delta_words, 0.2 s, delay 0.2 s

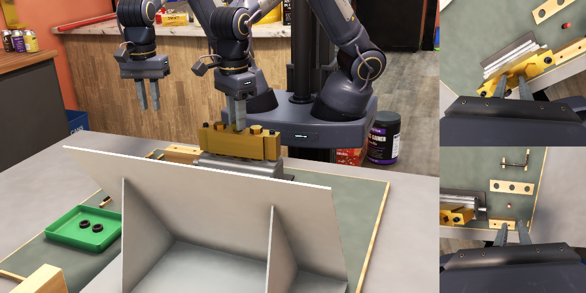R -199 342 1046, 0 100 0, -96 0 28, 22. L 12 370 955, 0 100 0, -47 0 88, 25. Base. Camera 542, -3 41 91, 100 8 0

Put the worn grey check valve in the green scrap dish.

R right 0 L up 18 tipaway 0 close 25
